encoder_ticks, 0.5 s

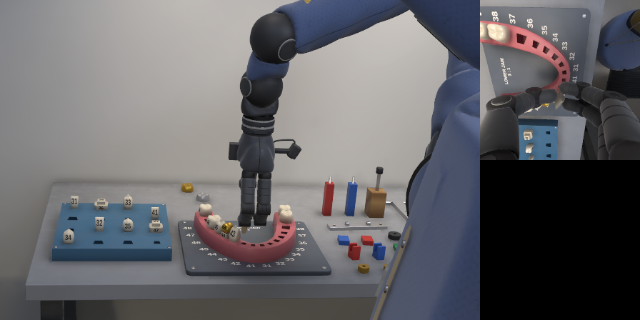R joints -2 122 -1 137 -64 18 28, 450 -505 889, 2 -1 -100, -41 91 -2, 6, tips 0 -17 159, 15 8 159, -15 15 160. Torso joints 510. Base. Camera 95 777 1420, 27 -92 -30, -95 -31 7
2029,3436,2034,3611,1319,2248,2363,6,0,-17,159,15,8,159,-15,15,160,510,0,0,2048

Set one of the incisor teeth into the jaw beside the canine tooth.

2013,3427,2032,3615,1323,2229,2369,0,0,-14,157,15,9,159,-15,11,158,510,0,0,2048
